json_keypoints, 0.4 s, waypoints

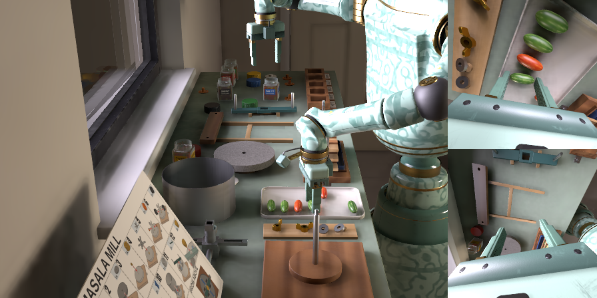R 399 -302 250, 0 1 -100, -100 1 0, 71. L 482 244 26, 0 -1 -100, -18 -98 1, 52. Base. Camera 1072 1487 774, -26 -88 -40, -95 29 -4
{"right": {"points": [398.9, -303.6, 370.1, 444.5, -302.7, 250.2, 353.9, -302.1, 250.0]}, "left": {"points": [481.9, 245.7, 145.6, 475.4, 209.2, 26.0, 488.2, 279.7, 25.3]}, "base": [0.0, 0.0, 0.000]}

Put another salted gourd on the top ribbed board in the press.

{"right": {"points": [398.6, -302.9, 370.2, 444.2, -302.0, 250.3, 353.7, -301.4, 250.1]}, "left": {"points": [481.4, 245.6, 168.6, 476.0, 210.4, 49.0, 487.7, 278.5, 48.3]}, "base": [0.3, 0.8, 0.001]}
